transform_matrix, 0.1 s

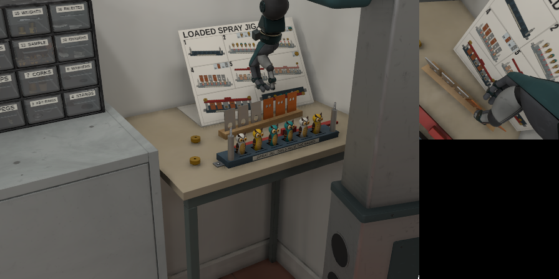R 522 55 113, -37 -21 -90, 85 32 -43, 27, tips 21 20 124, 22 63 123, 4 63 123. Base. Camera -722 516 551, 89 -20 -42, -23 -97 -2
matrix: -0.376 0.847 -0.375 0.522 0.925 0.317 -0.210 0.055 -0.059 -0.426 -0.903 0.113; gripper: 0.027; thumb: 0.021 0.020 0.124; index: 0.022 0.063 0.123; middle: 0.004 0.063 0.123
base: 0.000 0.000 0.000

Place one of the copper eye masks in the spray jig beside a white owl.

gripper: 0.022; index: 0.022 0.058 0.122; middle: 0.004 0.055 0.119
base: 0.000 0.000 -0.001
